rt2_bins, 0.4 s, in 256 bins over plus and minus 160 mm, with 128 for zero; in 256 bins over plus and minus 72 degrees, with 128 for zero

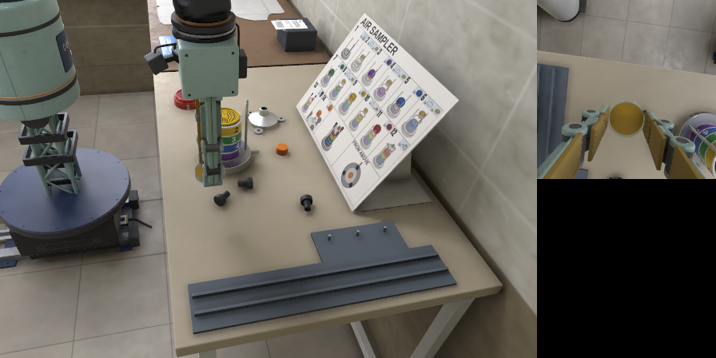R 493 -778 150, 0 -2 -100, 0 100 -2, 54. Base. Camera 430 -1360 632, 22 72 -66, 97 -23 7

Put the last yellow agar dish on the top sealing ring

0 147 193 161 128 128 128 182 128 128 128
